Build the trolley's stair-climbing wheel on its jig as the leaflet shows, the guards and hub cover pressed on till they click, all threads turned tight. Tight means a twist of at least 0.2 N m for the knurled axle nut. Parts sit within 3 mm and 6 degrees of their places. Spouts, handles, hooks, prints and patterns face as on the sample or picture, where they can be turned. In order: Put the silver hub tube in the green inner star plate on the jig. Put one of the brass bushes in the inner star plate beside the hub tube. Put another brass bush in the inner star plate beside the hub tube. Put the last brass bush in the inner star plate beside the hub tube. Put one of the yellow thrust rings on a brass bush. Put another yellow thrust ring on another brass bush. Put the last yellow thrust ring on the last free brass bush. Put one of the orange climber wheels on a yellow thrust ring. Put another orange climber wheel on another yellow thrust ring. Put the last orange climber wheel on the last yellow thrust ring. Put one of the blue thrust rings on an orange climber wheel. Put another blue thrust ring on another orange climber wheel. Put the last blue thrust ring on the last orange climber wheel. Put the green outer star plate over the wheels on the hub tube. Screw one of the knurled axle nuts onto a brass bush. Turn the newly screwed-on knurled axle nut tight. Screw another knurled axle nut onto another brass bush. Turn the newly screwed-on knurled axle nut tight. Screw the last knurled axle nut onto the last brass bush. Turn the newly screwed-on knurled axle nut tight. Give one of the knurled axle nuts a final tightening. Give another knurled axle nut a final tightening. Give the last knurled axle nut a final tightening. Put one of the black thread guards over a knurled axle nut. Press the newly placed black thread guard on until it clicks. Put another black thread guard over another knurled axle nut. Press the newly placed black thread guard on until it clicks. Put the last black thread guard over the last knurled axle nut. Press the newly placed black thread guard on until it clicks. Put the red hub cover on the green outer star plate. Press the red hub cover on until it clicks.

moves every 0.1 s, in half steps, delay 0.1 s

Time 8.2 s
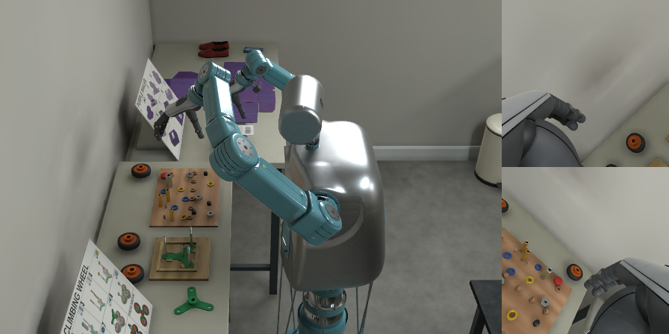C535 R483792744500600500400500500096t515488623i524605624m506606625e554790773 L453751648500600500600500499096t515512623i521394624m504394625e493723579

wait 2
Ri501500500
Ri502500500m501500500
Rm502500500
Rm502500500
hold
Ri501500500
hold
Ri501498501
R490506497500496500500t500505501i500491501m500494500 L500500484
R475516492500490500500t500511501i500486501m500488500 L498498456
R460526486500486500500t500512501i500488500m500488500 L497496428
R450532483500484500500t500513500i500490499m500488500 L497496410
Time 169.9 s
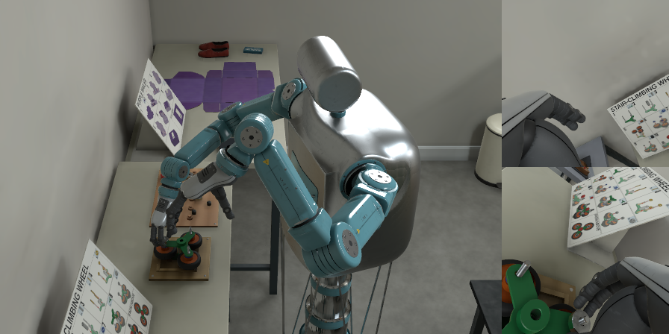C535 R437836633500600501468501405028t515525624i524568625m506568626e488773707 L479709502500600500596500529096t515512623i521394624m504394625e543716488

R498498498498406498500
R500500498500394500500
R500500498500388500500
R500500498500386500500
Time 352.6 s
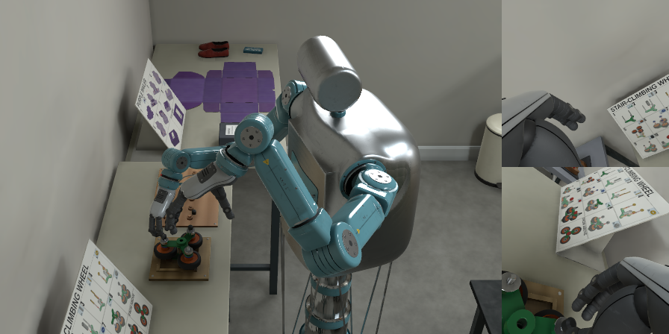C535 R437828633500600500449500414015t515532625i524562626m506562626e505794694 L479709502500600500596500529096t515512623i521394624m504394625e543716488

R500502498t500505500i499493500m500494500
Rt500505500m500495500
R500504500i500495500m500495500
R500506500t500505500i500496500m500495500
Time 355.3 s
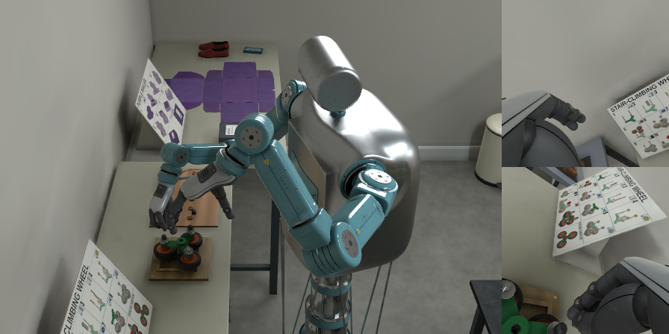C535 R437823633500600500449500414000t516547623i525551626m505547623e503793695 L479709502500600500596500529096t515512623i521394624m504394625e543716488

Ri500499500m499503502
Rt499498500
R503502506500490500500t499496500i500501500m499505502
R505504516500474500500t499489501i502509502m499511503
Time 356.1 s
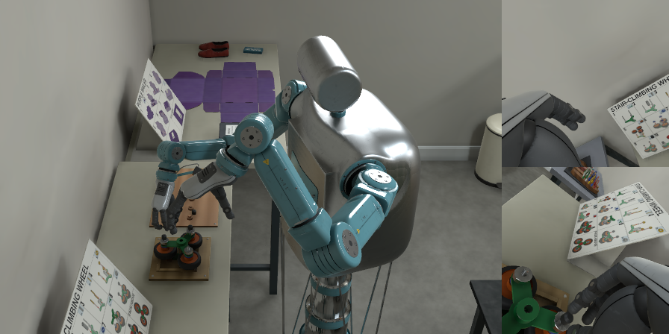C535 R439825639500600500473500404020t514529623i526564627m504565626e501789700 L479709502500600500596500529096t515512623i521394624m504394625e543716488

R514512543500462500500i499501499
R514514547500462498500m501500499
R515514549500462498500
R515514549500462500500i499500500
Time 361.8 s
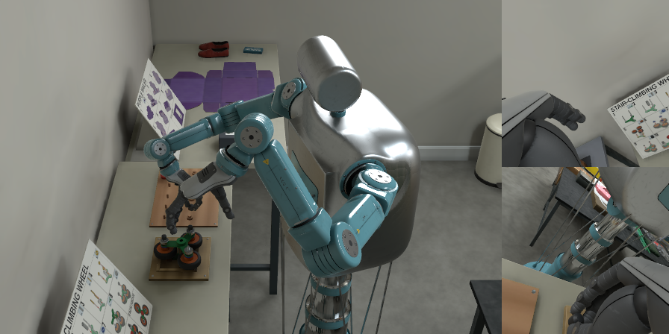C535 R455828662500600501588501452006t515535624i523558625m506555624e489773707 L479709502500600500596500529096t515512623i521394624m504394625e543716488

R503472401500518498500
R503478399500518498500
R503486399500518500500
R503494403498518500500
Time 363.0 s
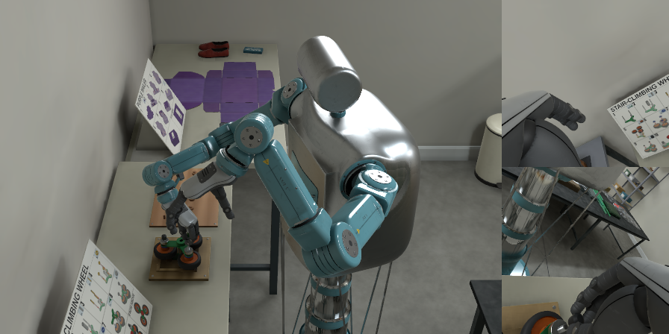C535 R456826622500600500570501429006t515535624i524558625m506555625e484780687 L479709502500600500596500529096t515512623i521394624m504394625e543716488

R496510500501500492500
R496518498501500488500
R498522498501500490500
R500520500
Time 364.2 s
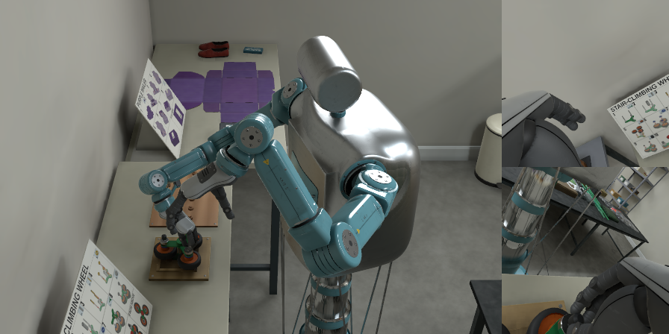C535 R456833621507600501570496429007t515535624i524558625m506555625e484781683 L479709502500600500596500529096t515512623i521394624m504394625e543716488

R500500500t500498500i500502500m500502500
R500492500498500504500t500498500i500502499m500502500
R502484502499500508500t500497500i500503500m500503500
R504480502499500508500t500497500i500503500m500504500
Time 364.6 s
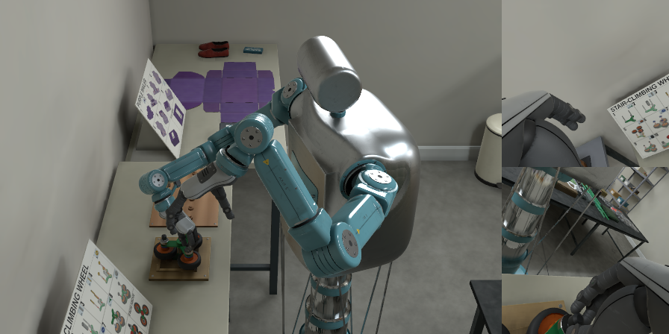C535 R456832621505600501570497429011t515532624i524560625m506557625e484781685 L479709502500600500596500529096t515512623i521394624m504394625e543716488

R504480502499500506500t500499500m500506500
R502488500498500504500
hold
hold
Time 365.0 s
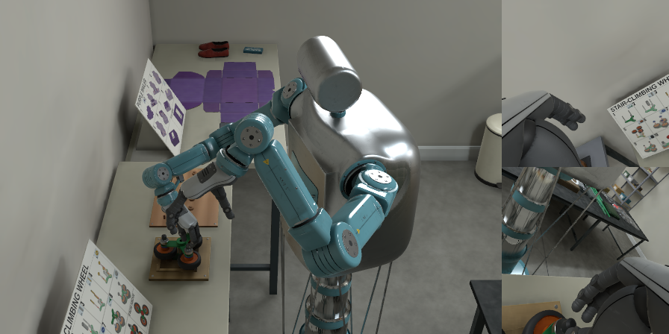C535 R456828622500600500570500429017t515531624i524563625m506563625e485781687 L479709502500600500596500529096t515512623i521394624m504394625e543716488

Rt500503500i499497500m501497500
Rt500506500i499494500m500495500
Rm500495500
R500502500t500505500i500494500m500495500
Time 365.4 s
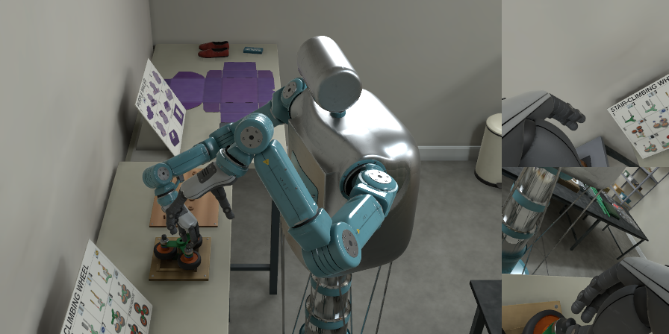C535 R456828622500600500570500429009t515535624i523558626m506559625e485781687 L479709502500600500596500529096t515512623i521394624m504394625e543716488

R500504500t500504500i500494500m500495500
R500508500t500504500i500494500m500495500
R500510500t500504500i500495500m500495500
R500512500t500505500m500496500
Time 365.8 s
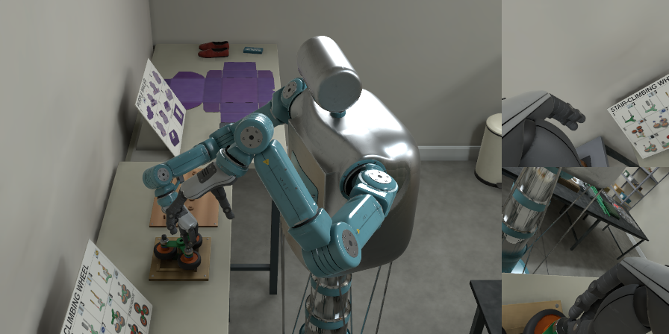C535 R456830621500600500570499429000t515539625i524552626m506554625e485781687 L479709502500600500596500529096t515512623i521394624m504394625e543716488

R500516502t500506498i499496498m500498499
R498520502t501509497i499495498m500495498
R500524504t501511496
R500524504i499494498m500494498
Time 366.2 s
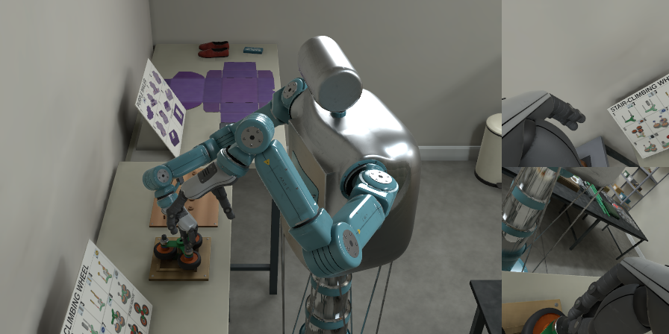C535 R456830621500600499570499429000t515541624i524550625m507553625e485781686 L479709502500600500596500529096t515512623i521394624m504394625e543716488

Rt501512496i498494498
hold
R501514506t501514495i498493497m499493497
R501500506
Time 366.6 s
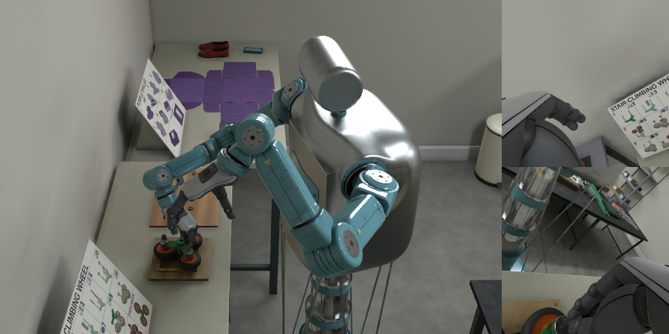C535 R456830621500600499570499429000t515541624i524550625m507552625e485781686 L479709502500600500596500529096t515512623i521394624m504394625e543716488

R501484506502500500500t502515494i498492497m499492497
R500468502t502512496i498493498m499495498
R500466500i498495498
R502474500
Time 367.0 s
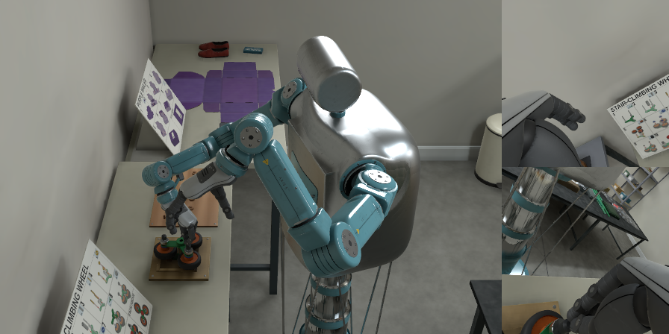C535 R456825622500600500570500429000t515543624i524548625m506550625e484780687 L479709502500600500596500529096t515512623i521394624m504394625e543716488

R500486500t501509498i498498499m500496499
R500494500t502509497
hold
Rt502509497i500499499
Rt502506498i501500500m500498499
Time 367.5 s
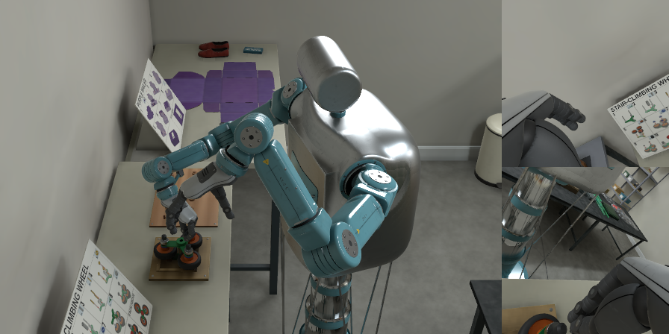C535 R456823622500600500570500429000t514541625i524548625m507550625e484779688 L479709502500600500596500529096t515512623i521394624m504394625e543716488

Rt501503499i501502500m500500499
Rt500502499i501503501m500501500
Rt500502499
Rt500503499m500499500
Rt500504499i500501500
hold
hold
Rt501503499
hold
hold
hold
hold
Rt500503499i501502500
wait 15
R498500502500502500500i501503500
R495502515500516500500t500500499i502508502m500502500
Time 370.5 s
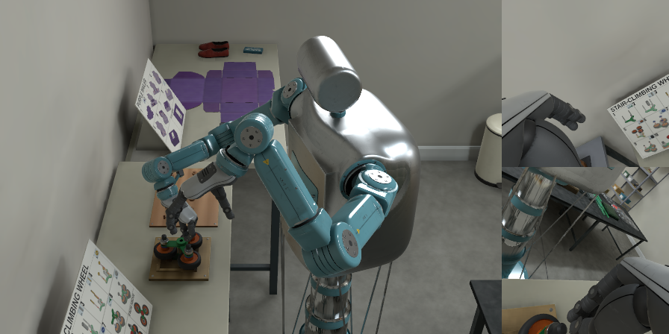C535 R456823622500600500570500429000t514541624i524548625m507551625e484779688 L479709502500600500596500529096t515512623i521394624m504394625e543716488

R491504531500532500500t500490500i503514502m500512500
R488506545500538500500t500480500i501524501m500521500
R487506553500538500500t500479500i500522500m500521500
R486506560500540500500i500516499
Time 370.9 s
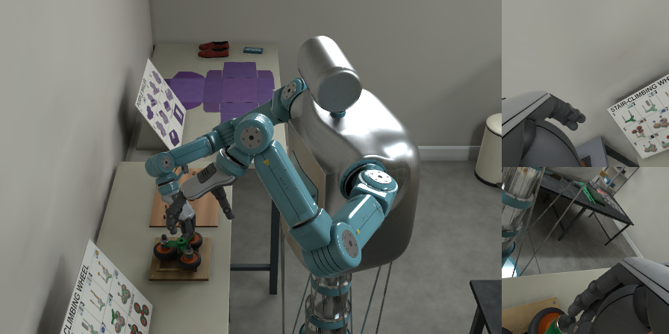C535 R454824629500600500553500415021t514529624i526564627m507565625e489780698 L479709502500600500596500529096t515512623i521394624m504394625e543716488

R482508564500540500500i499507499
R482508566500538500500t501498500i499502499e532484561
R482508566500538500500
R480508568500538500500
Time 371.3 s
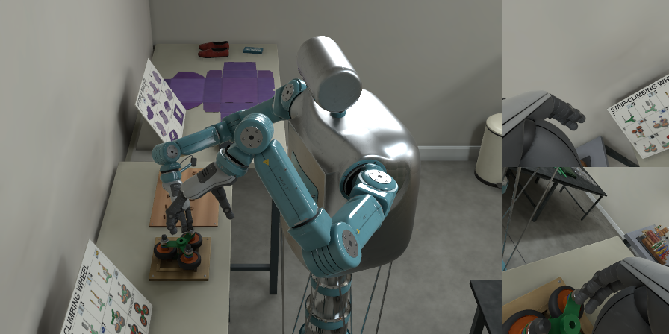C535 R451825642500600500526500403041t515519624i524575626m507574625e496777711 L479709502500600500596500529096t515512623i521394624m504394625e543716488

R482508566500538500500
R482508566500540500500
R482510566500540500500
R482510568500538500500
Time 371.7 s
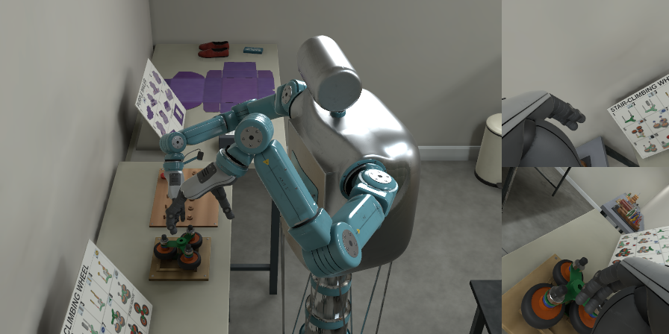C535 R447827657500600500497500400041t515519624i524575625m507574625e504774721 L479709502500600500596500529096t515512623i521394624m504394625e543716488

R482508568502538502500
R482508568502538500500
R482508566500538500500
R482510566500540500500
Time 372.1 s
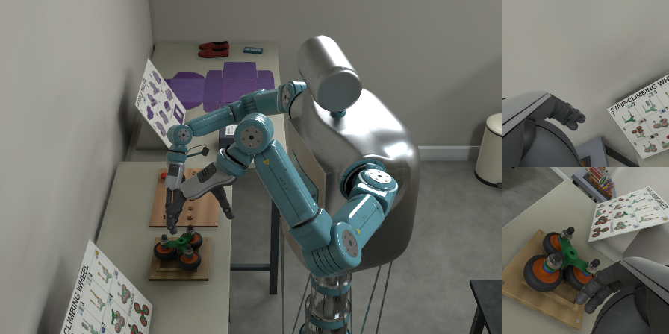C535 R443829671500600500469500405041t515519624i524575625m507574625e510769728 L479709502500600500596500529096t515512623i521394624m504394625e543716488

R482510566500540500500
R480510566500538500500
R482510568500538500500
R482510566502538502500
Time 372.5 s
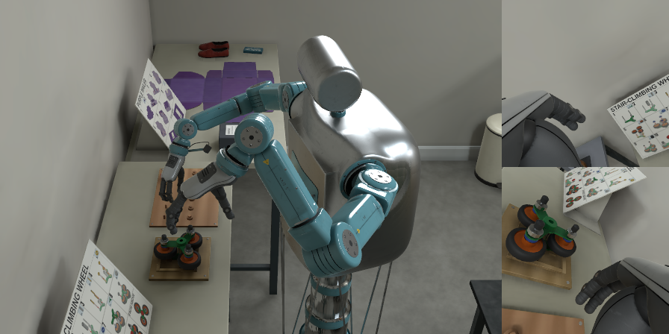C535 R439831685500600500443500418041t515519624i524575625m507574625e515765733 L479709502500600500596500529096t515512623i521394624m504394625e543716488

R482508566502540502500
R482508566500540500500
R482510568500538500500
R482512568500538500500
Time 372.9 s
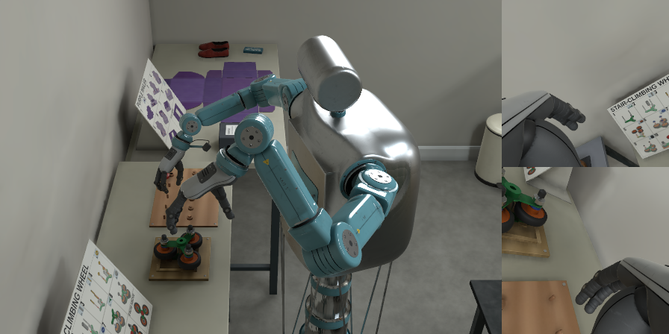C535 R435833700500600500421500438041t515519624i524575625m507574625e518761736 L479709502500600500596500529096t515512623i521394624m504394625e543716488

R482512568502538500500
R480510566502540500500
R482510566502540500500
R482510566500538502500
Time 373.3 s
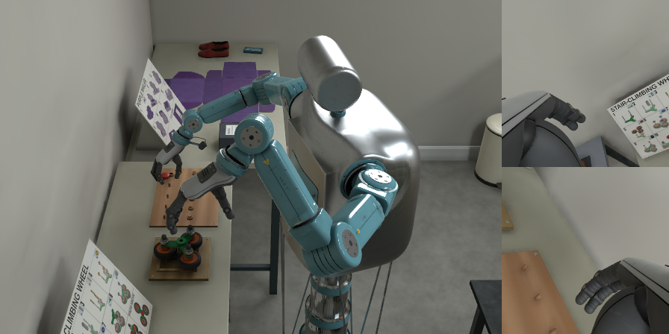C535 R432835713500600500408500460041t515519624i524575625m507574625e518761736 L479709502500600500596500529096t515512623i521394624m504394625e543716488

R482512566500538502500
R482512564500540500500
R482512562502540500500
R483514556502538500500
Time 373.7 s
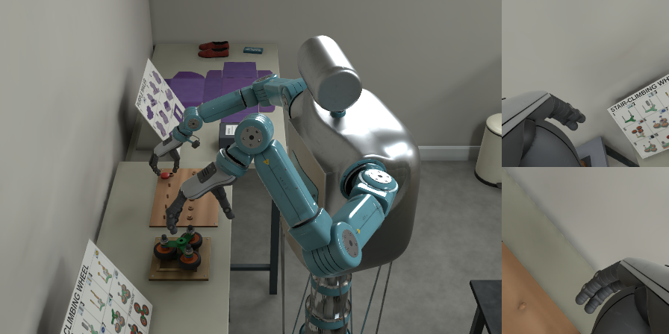C535 R428838728500600499400500491041t515519624i524575625m507574625e518763735 L479709502500600500596500529096t515512623i521394624m504394625e543716488

R487514549502538500500
R490514539500538500500
R491512529500536502500
R496508516502524502500
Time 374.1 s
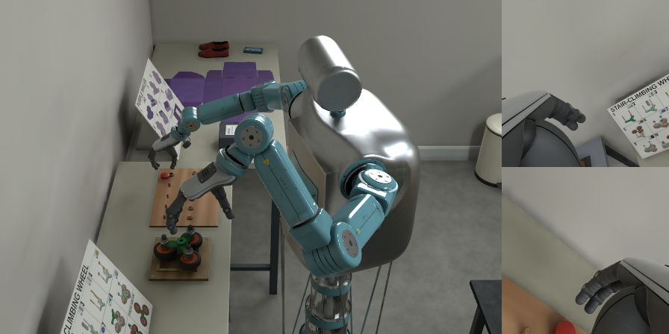C535 R425841738500600500402500519041t515519624i524575625m507574625e517768732 L479709502500600500596500529096t515512623i521394624m504394625e543716488

hold
hold
hold
hold
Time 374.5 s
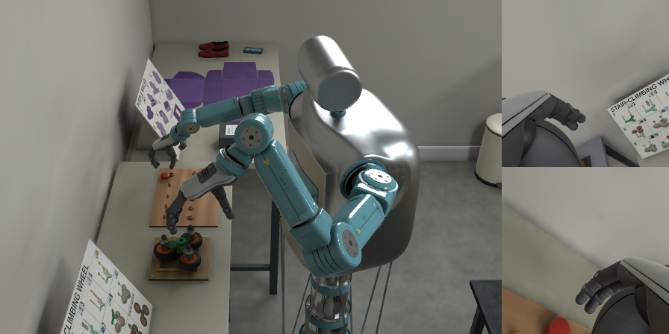C535 R425841739500600501404499527041t515519624i524575625m507574625e517769731 L479709502500600500596500529096t515512623i521394624m504394625e543716488

R500520498500500498500
R500540498498500498500
R500544498
R500536500
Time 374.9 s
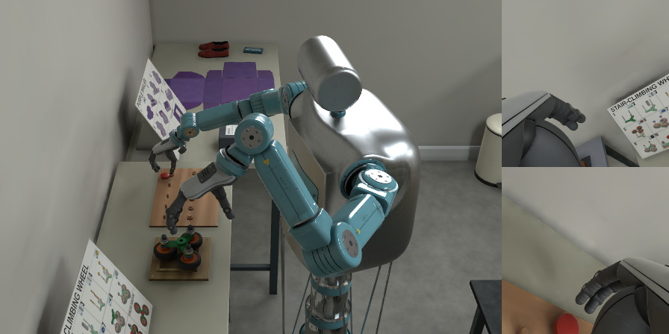C535 R425848739500600499404501527041t515519624i524575625m507574625e515773728 L479709502500600500596500529096t515512623i521394624m504394625e543716488

R502526500
R500520500
hold
R500504500
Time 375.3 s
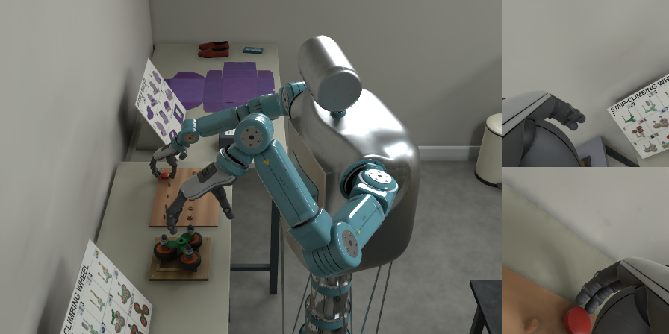C535 R425852739500600500404501526041t515519624i524575625m507574625e514775726 L479709502500600500596500529096t515512623i521394624m504394625e543716488

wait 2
Rt500503500i500497500m500497500
Rt500505500i500495500m500495500
Rt500505500i500495500m500495500
Rt500504500i500495500m500495500
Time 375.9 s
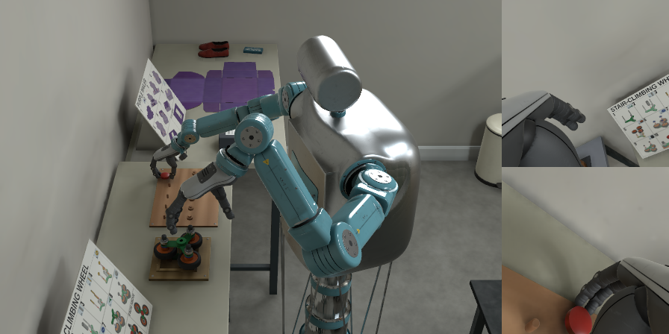C535 R425852739500600500404500526032t515523624i524571625m507570625e514775726 L479709502500600500596500529096t515512623i521394624m504394625e543716488

Rt500504500i500495500m500495500
Ri500495500m500495500
Rt500499500i500495500m500500499
Rt500503499i499499499m500498499
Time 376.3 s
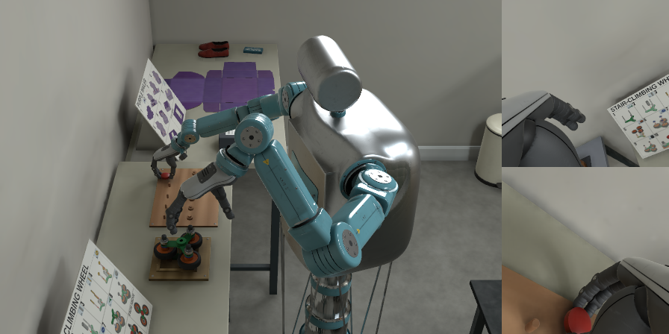C535 R425852739500600500404500527028t515523625i524566626m507567626e514775726 L479709502500600500596500529096t515512623i521394624m504394625e543716488

Rt501510498i499497499m500496498
Rt501516496i499495498m499493498
R500496500t501512498i499496499m499494499
R500482498500498500500i499495499
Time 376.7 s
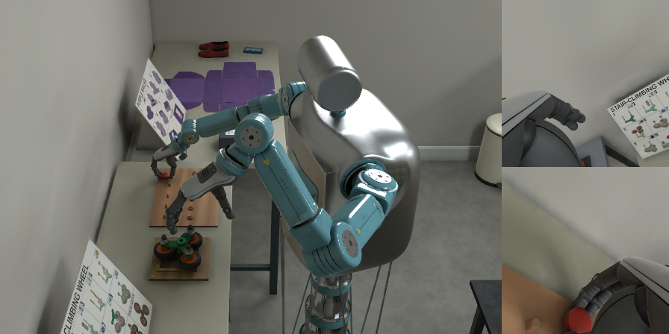C535 R425852739500600500404500527026t515525624i524566625m506567625e514775726 L479709502500600500596500529096t515512623i521394624m504394625e543716488

R501466494500496500500m500494498
R507458469500488500500
R514458440500480500500
R522462414500476500500t501512497m500494498
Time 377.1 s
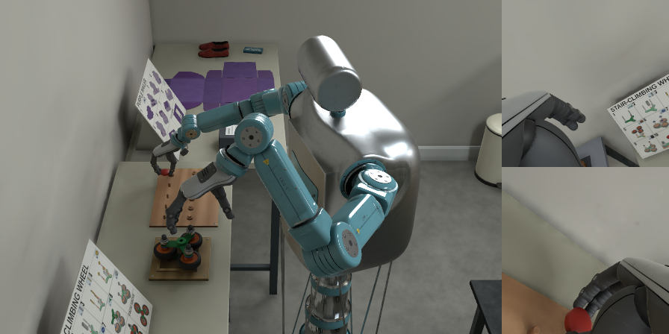C535 R426844733500600500402500518026t515525624i524566625m506567625e518770731 L479709502500600500596500529096t515512623i521394624m504394625e543716488

R525466399500476500500t501514496i499494498m500493497
R526470393500476500500t501515496i499493498m500492497
R526472393498474500500
R526474393498474498500e500494504
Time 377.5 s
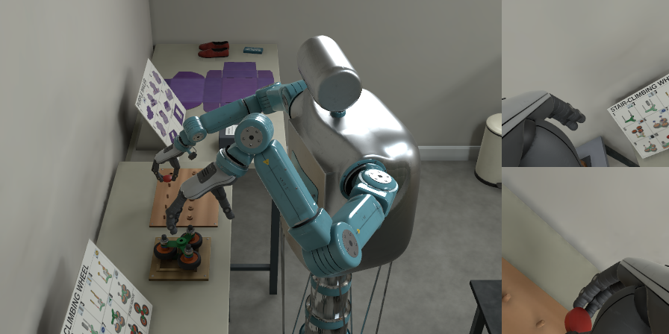C535 R431837710500600500400500500025t515525624i524566625m506566625e522768733 L479709502500600500596500529096t515512623i521394624m504394625e543716488

R526476393500476498500e494500499
R526478391500476500500
R526480391498476500500
R526480391498476498500
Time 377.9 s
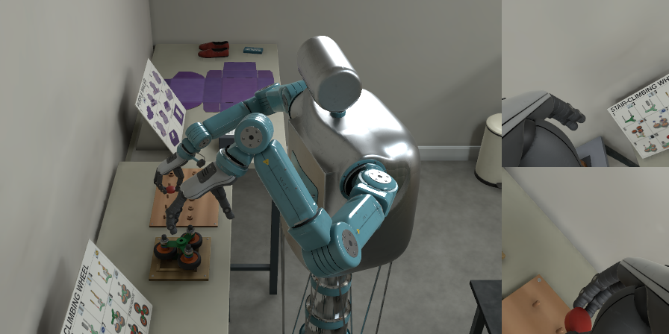C535 R437832687500600500402500482025t515525624i524566625m506566625e520770732 L479709502500600500596500529096t515512623i521394624m504394625e543716488

R526480391498476498500
R526482391500474500500
R528484391500474500500
R526486391498476500500
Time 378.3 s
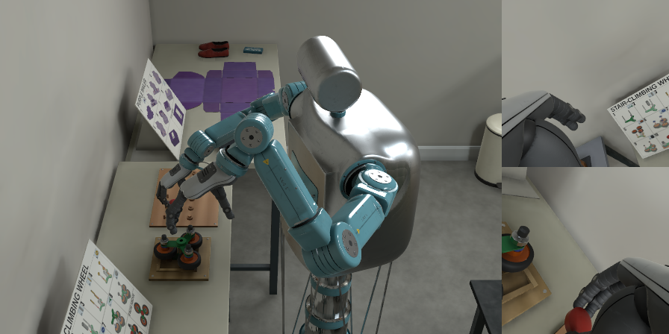C535 R443828664500600501406500465025t515525624i524566625m506566625e516777725 L479709502500600500596500529096t515512623i521394624m504394625e543716488

R526488391498476500500
R526488393500476500500
R525492399500476500500
R520498416498476500500
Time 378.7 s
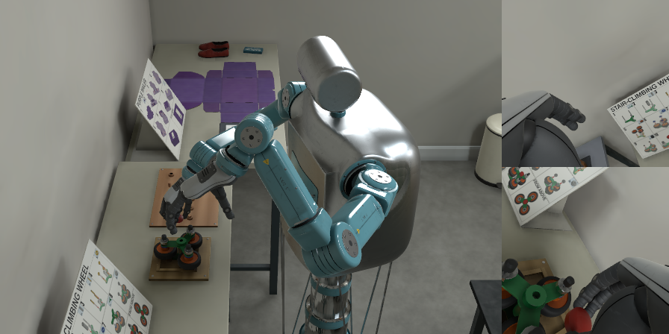C535 R448826641500600500414500449025t515525624i524566625m506566625e510786714 L479709502500600500596500529096t515512623i521394624m504394625e543716488

R514504438498476498500
R509504467
R503502490500496500500
hold
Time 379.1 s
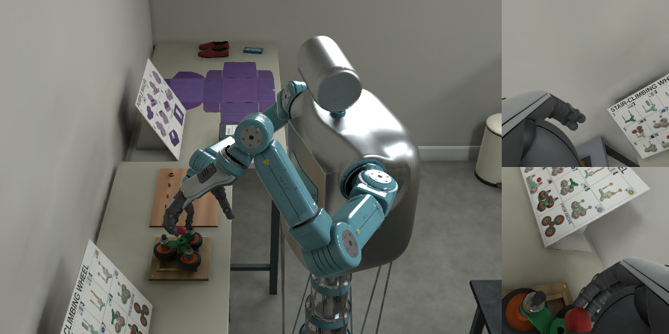C535 R450827633500600500420500440025t515525624i524566625m506566625e507788709 L479709502500600500596500529096t515512623i521394624m504394625e543716488

hold
R500520498
R500538498t500515496
R500536498
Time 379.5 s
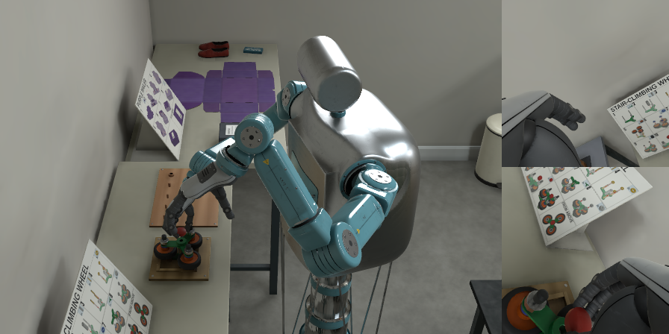C535 R450830632501600500420500440025t515525624i524566625m506566625e508788709 L479709502500600500596500529096t515512623i521394624m504394625e543716488

R498524500
R500518500
R502516500
R500508500
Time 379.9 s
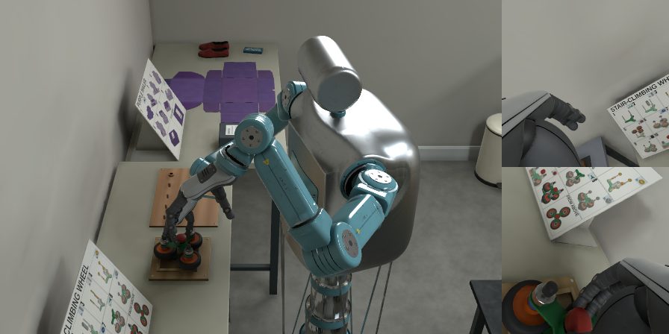C535 R450835632500600500420500440025t515526624i524566625m506567625e510790708 L479709502500600500596500529096t515512623i521394624m504394625e543716488

hold
hold
Rt500507498i500497499m500496498
Rt500499500i500499500m500499500
Ri500501500m500501500
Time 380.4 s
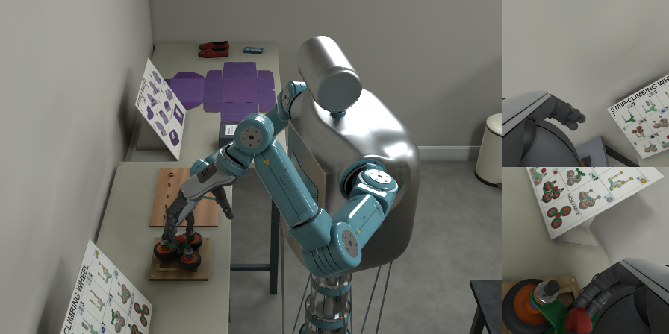C535 R450835632500600500420500440027t514524624i524566625m506567625e510790708 L479709502500600500596500529096t515512623i521394624m504394625e543716488

Rt500499500i500502500m500502500
R500492502t500499500i500503500m500503500
R500484502t500498500i500503500
R500478502m500502500
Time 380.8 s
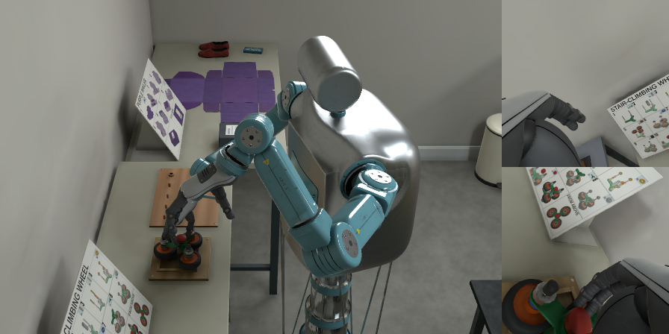C535 R450834633500600500420500440031t514523624i524569625m506570625e509790708 L479709502500600500596500529096t515512623i521394624m504394625e543716488

R500478502t500499500i500502500m500502500
Rt501500500i500502500
hold
hold
